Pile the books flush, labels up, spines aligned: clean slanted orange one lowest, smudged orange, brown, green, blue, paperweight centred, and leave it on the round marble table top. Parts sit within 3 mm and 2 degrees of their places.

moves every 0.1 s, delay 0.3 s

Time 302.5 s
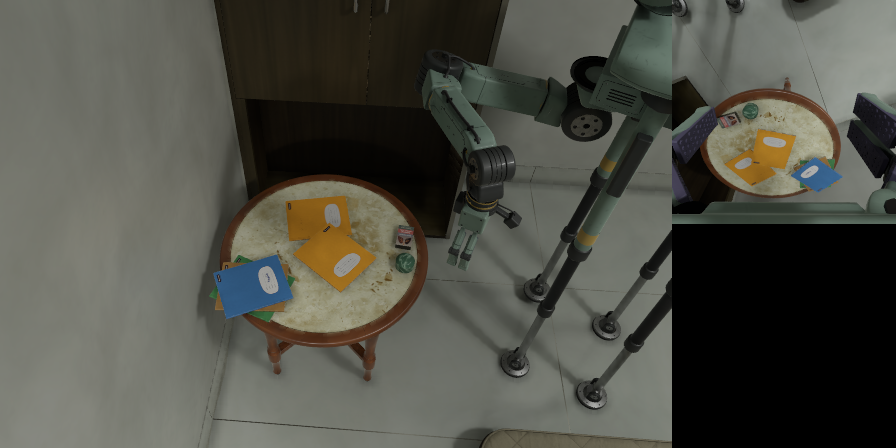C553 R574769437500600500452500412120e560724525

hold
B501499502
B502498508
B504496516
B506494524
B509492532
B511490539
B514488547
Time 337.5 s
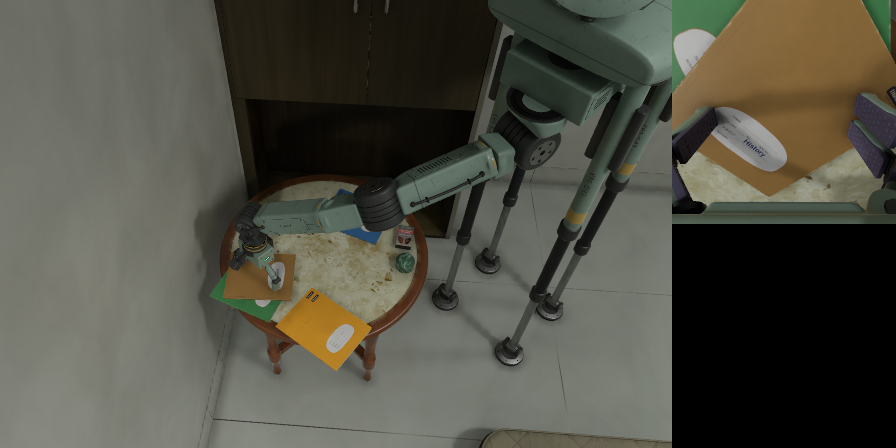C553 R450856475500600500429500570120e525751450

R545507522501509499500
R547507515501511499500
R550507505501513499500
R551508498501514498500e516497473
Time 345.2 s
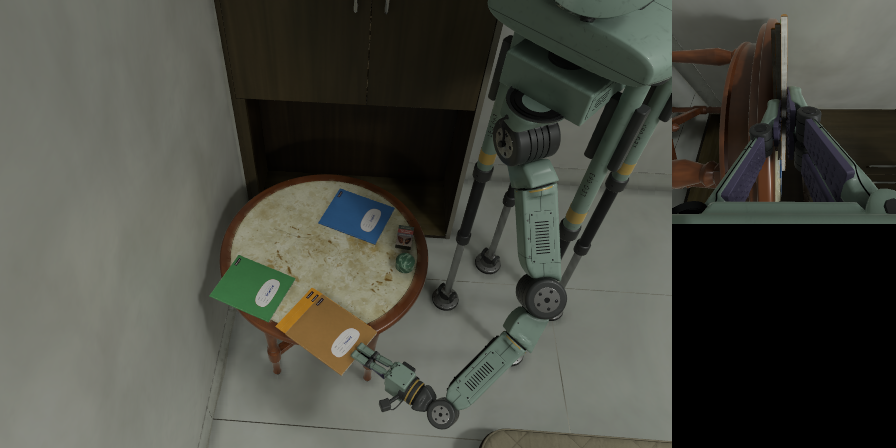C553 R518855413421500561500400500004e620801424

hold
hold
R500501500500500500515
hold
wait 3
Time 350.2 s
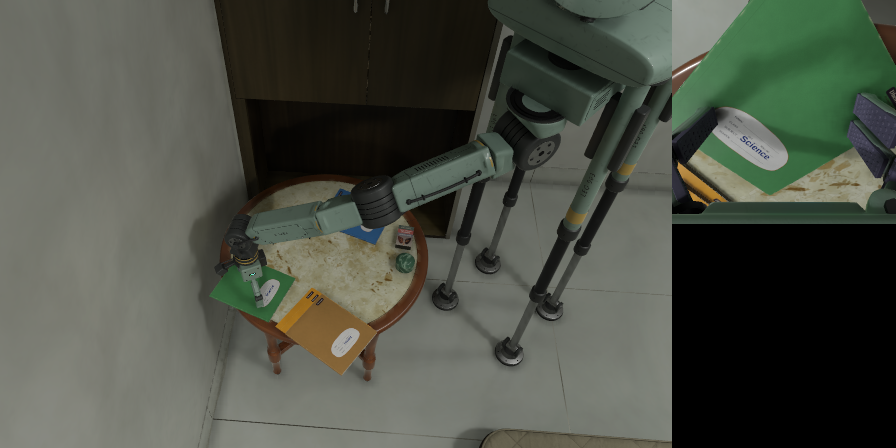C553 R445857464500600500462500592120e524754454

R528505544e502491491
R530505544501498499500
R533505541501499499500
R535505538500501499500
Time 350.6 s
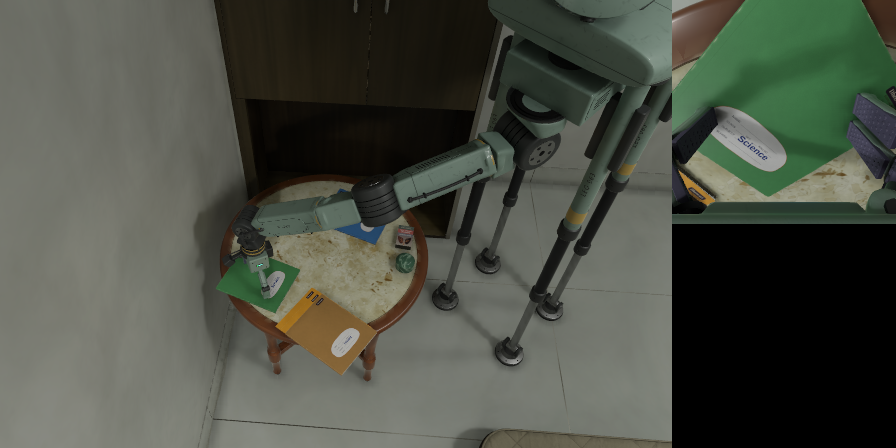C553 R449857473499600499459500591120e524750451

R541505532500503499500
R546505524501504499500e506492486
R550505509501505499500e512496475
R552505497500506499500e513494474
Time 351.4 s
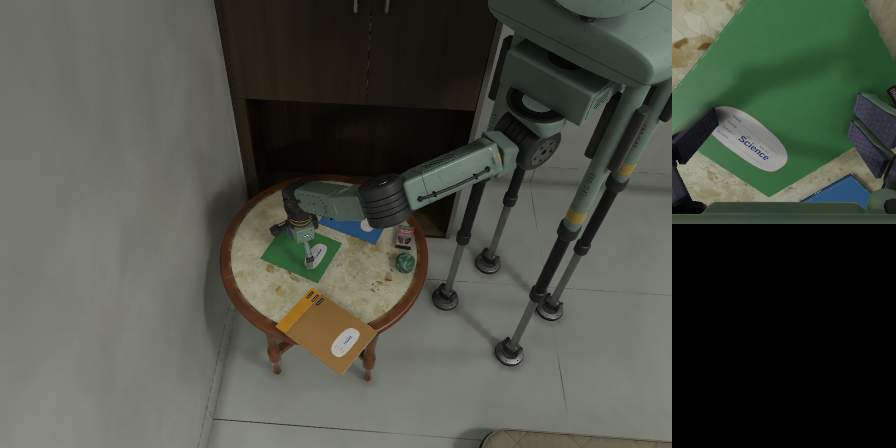C553 R479857495499600500464499593120e527740442

R544505468499507498500e529501466
R543505468499506498500e533503465
R543505467499505499500
R544505467499504499500e537503469
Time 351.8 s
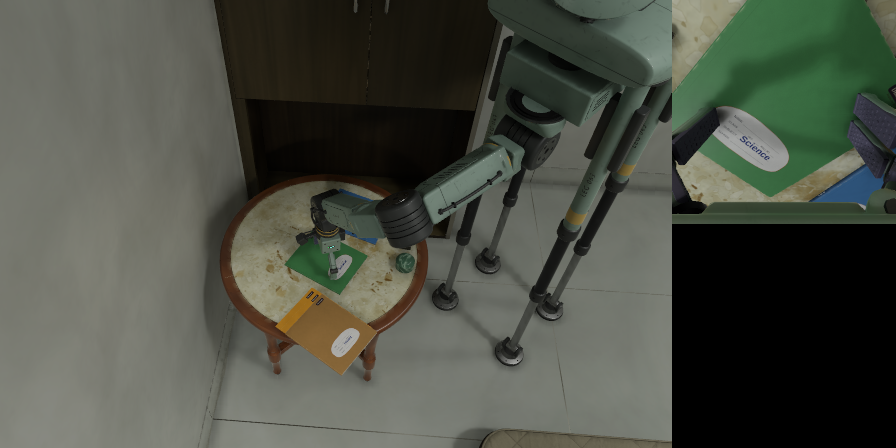C553 R497857485499600501474499597120e537737428

R543505466499503499500e542506469
R544505466499502499500e543502471
R544505465e548505473
R544505466e552505474
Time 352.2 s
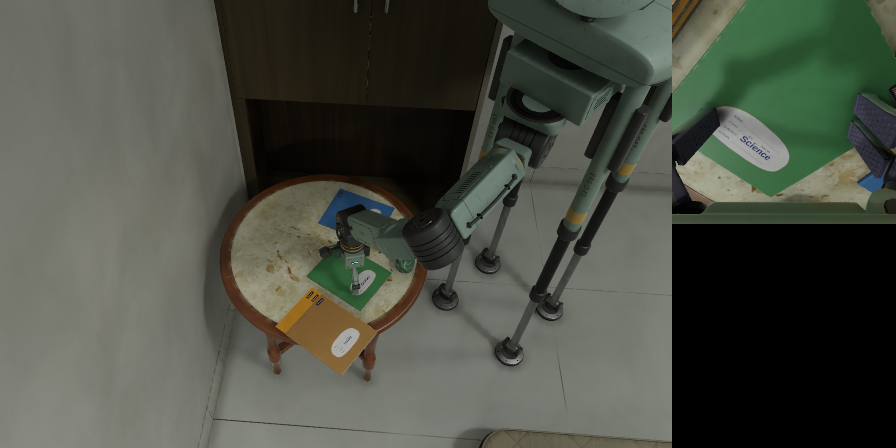C553 R514857473499600501481499598120e551737414

R537505471e547506480
R528505479e538507486
R516505487e522507493
Re508506498
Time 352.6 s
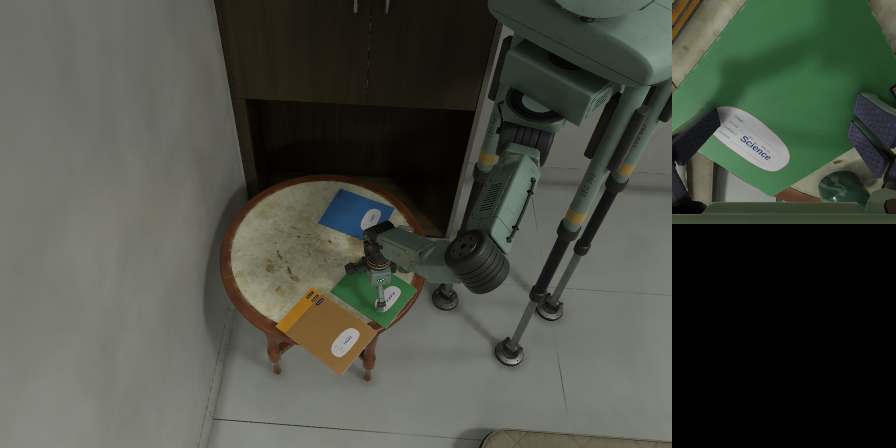C553 R530857460499600501483499598120e571738402

hold
hold
R512487491504498503490
R520471485511495506490
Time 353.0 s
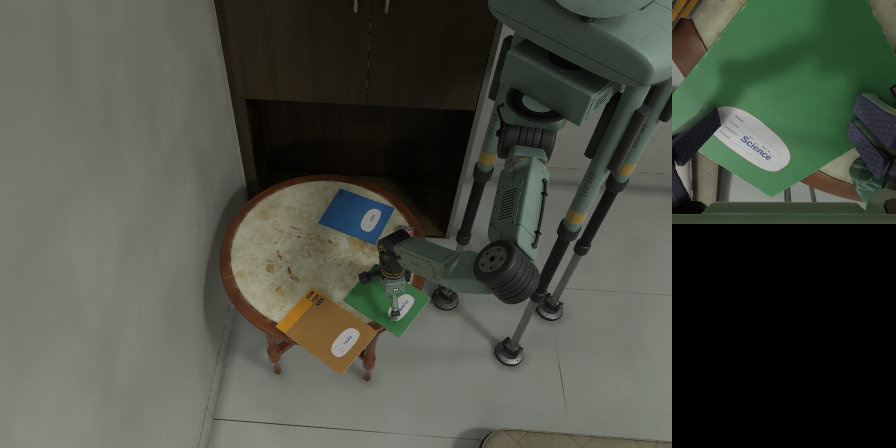C553 R537857455499600501483498598120e582740399

R524471483517492510469e582471490
R523484484521491512463e594491498
R523493484522490513500e599507507
R521494484523490514469e595518517
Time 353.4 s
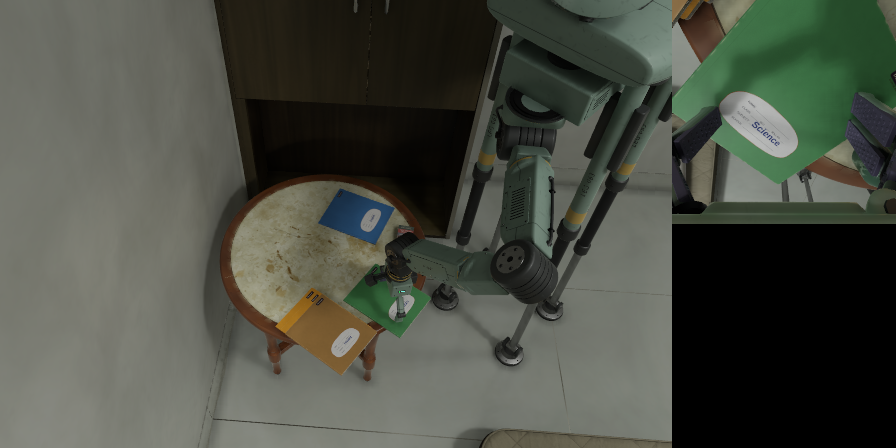C553 R541852452495600508480491598114e593734396

R520496484522490514500e589529527
R518500485522490514477
R516502488522491514500
R515504489523491515487
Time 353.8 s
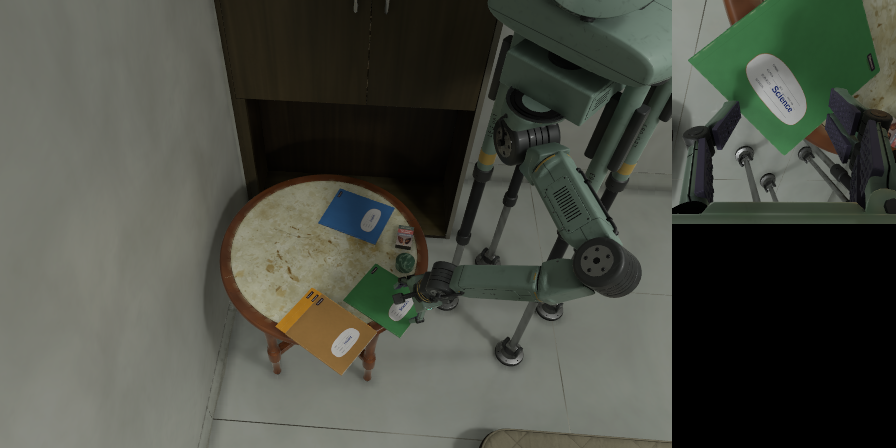C553 R551847445475590535472458586080e631734398

R513507491523491515500
R511510491523491514487
R510512492523491514500
R509513493522491514487
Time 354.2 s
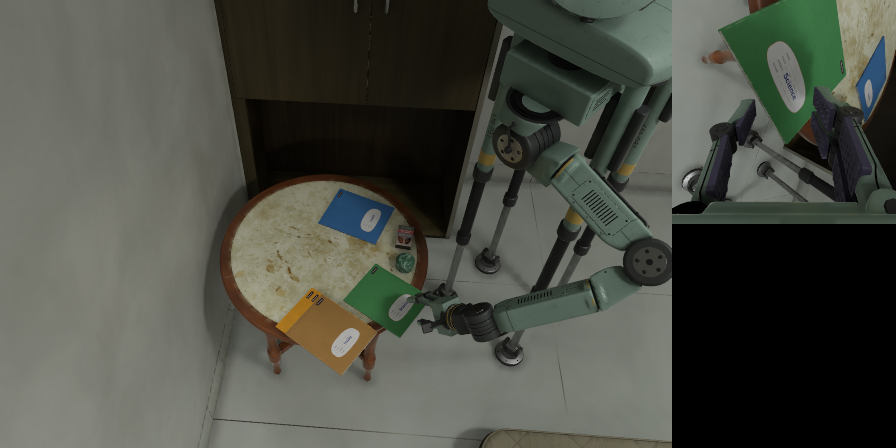C553 R558847440453568556472428564054e661755416

R509514493522490514500
R507515495522490513489
R498514501521491512500
R488513509519493511494
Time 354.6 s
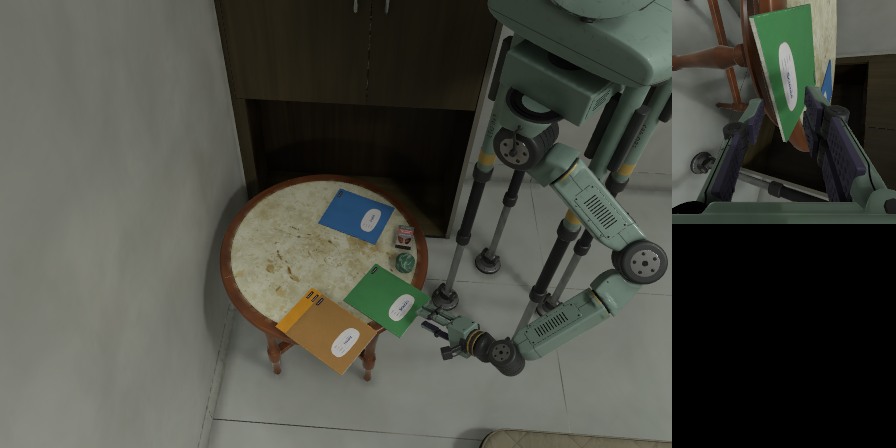C553 R562852436434537565483408534037e667777432

R480508514512496507500
R479503515
R486500511
hold
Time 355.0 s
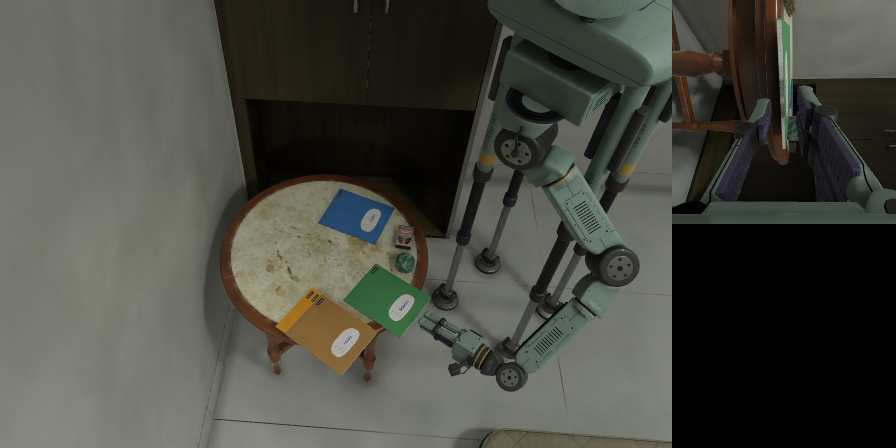C553 R561857436421504562498400504023e660794442

hold
R500500500
R500500500500500500477
hold
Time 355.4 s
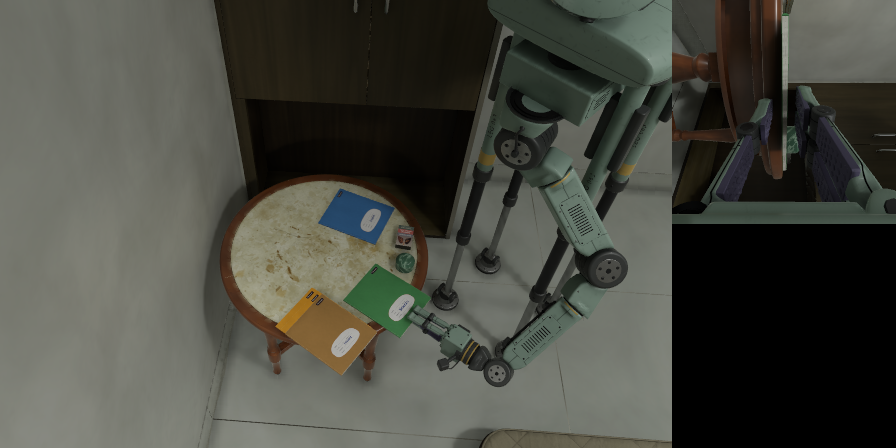C553 R556858441421500561500400500023e658797444

hold
hold
hold
hold
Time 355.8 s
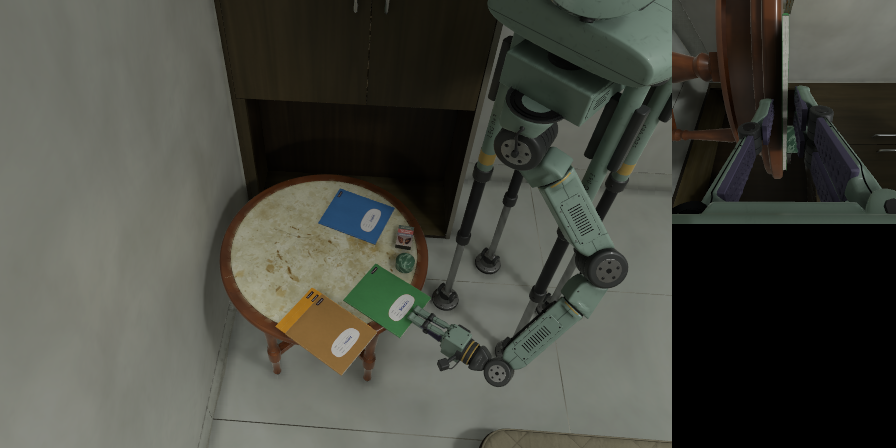C553 R556858441421500561500400500017e658797444

hold
hold
R499498499
R495485496
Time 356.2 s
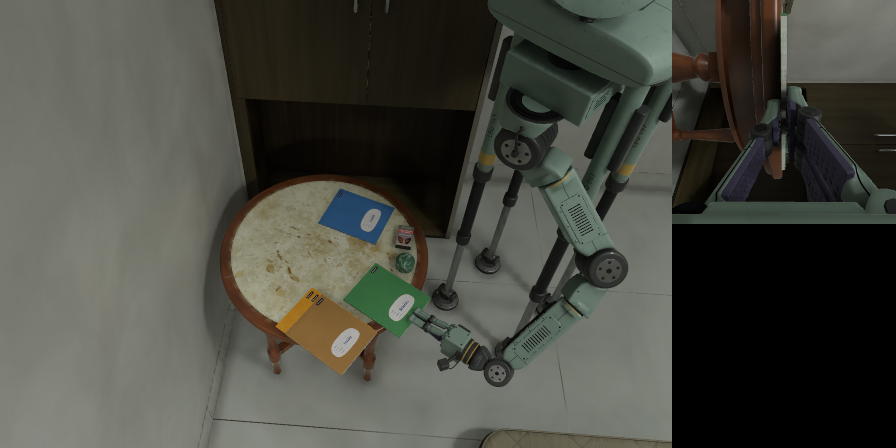C553 R556858441421500561500400500005e658797444

R489471491
R477474480
R466487469
R459497463
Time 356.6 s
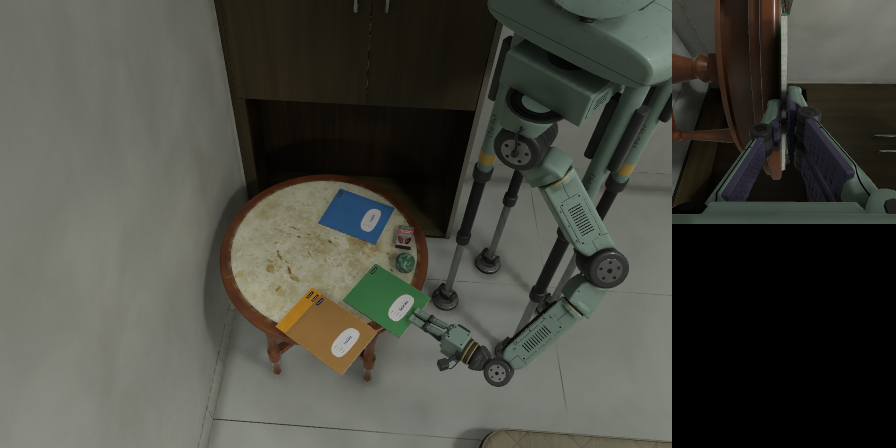C553 R555856440421500561500400500004e659796443

R458500463
R457500463
R458501463
R461503466
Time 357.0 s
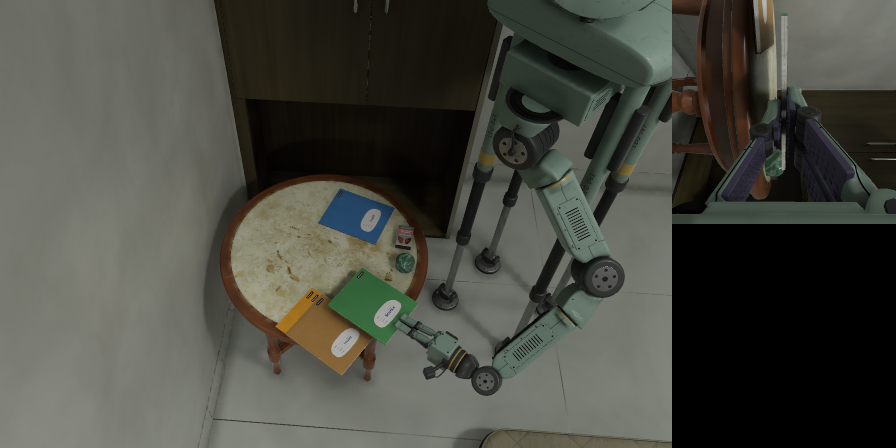C553 R543849429421500562500400500004e651796434

R467507471
R480512483
R492515493
R499511498500500500500
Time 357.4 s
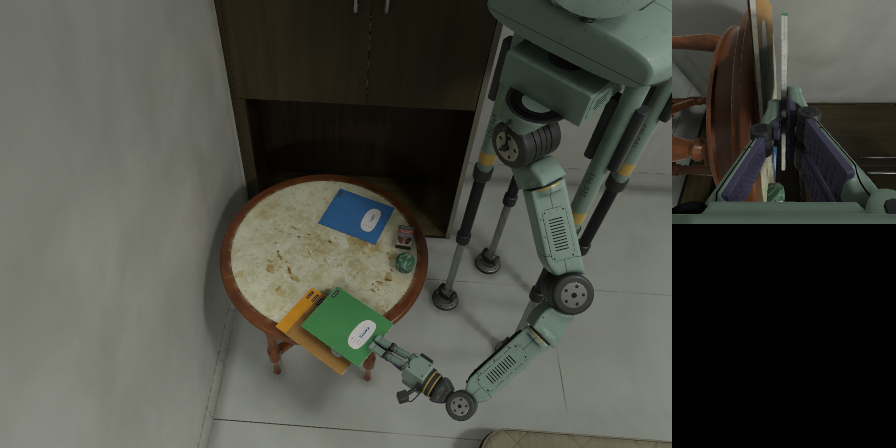C553 R526849414421500562500400500004e631798424

hold
hold
hold
R500501501
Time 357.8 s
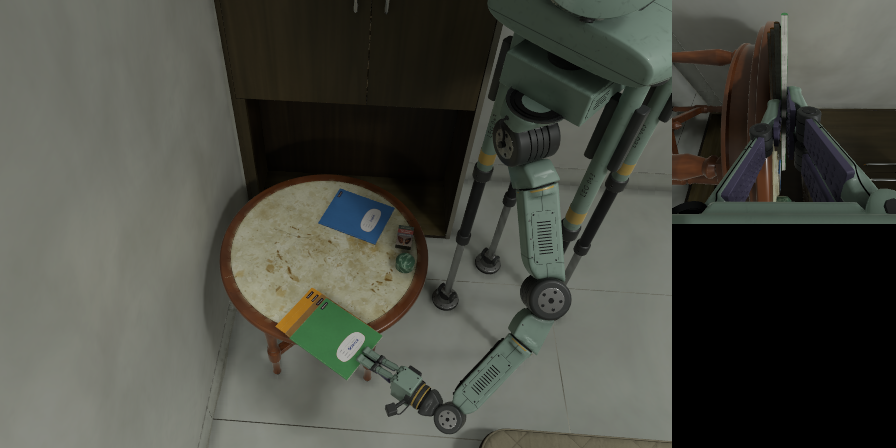C553 R521854410421500561500400500004e621799423

R501501502
hold
hold
hold
R500500500500500500515
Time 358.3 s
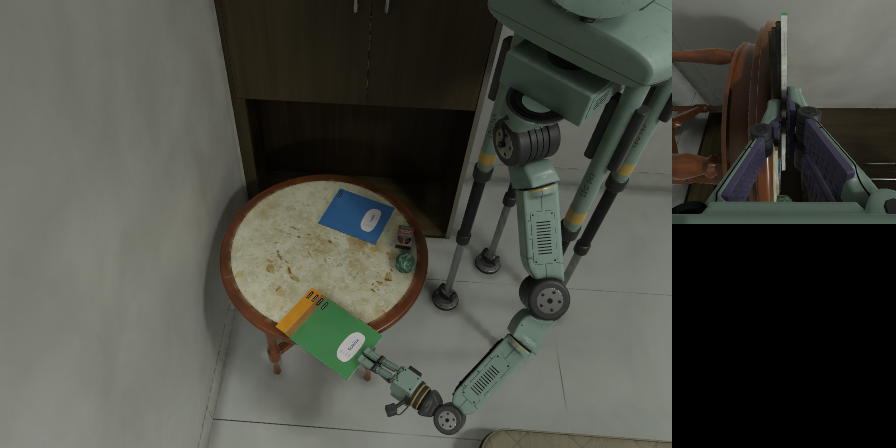C553 R521854410421500561500400500004e621799423

hold
hold
hold
hold
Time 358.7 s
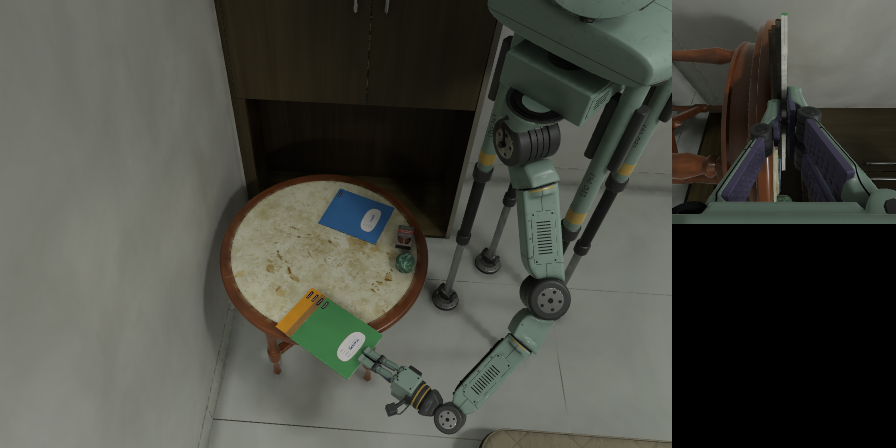C553 R522854410421500561500400500006e621799423

hold
R506499495499500499509
R517496487498501498500
R521487483493501492515
R515475487487502484500
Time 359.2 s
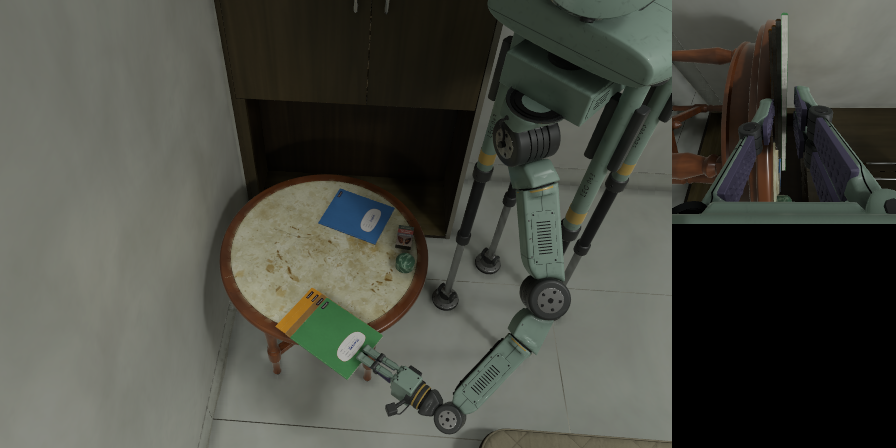C553 R522854410421500561500400500019e621799423

R505468496482503479508
R494473506480503477500
R481482515479503476509
R468492524478504475500
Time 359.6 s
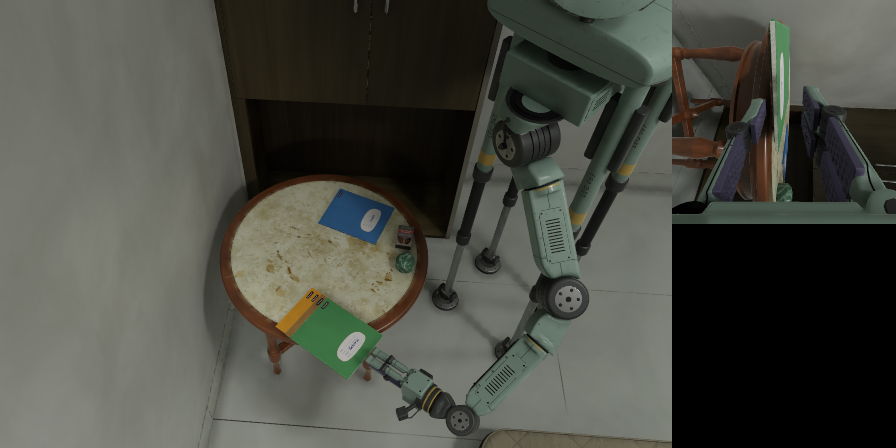C553 R528849405423515562489401509036e631791418

R459499531478505476507
R456503535478505477500
R457503538477505478509e398419481
R461502545478505479500e393434500
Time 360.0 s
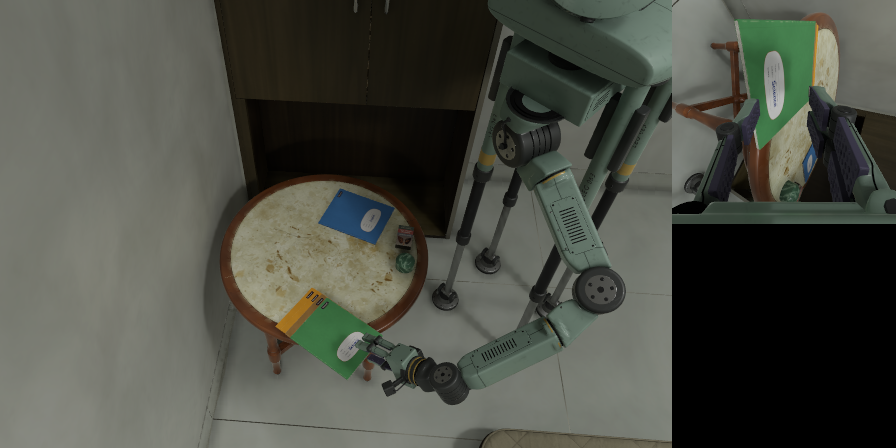C553 R521841410438557554458418538048e634764404

R467502553479506481512e397447516
R478503558482507484500e412464525
R487503563484509487514e428483527
R497504563488509490500e448498523
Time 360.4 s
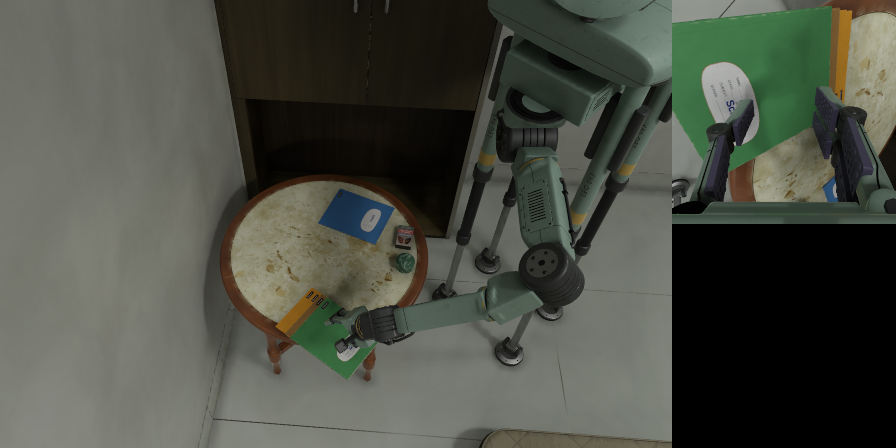C553 R504843426465587535441450564061e596733396

R503504564491509494514e453501525
R510504565493509496500
R513503565495509497512
R516503564496509497500
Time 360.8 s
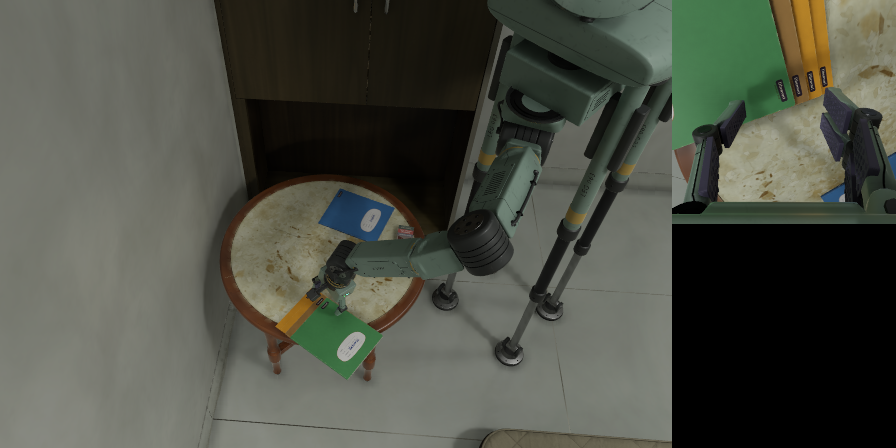C553 R498844451486597517443478579078e565725406

R516503565496509497512
R516504565496510498500
R516504565496510498513
R516503564496509498500e463512546
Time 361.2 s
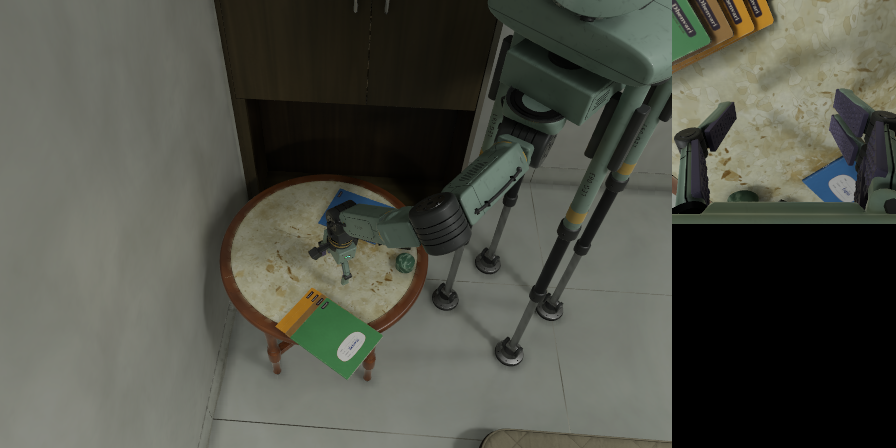C553 R502845477492599510453487587093e548725417

R516503564497509498513e466511548
R516505563497509498500e469513551
R514510557497509498508
R510520543497507498500
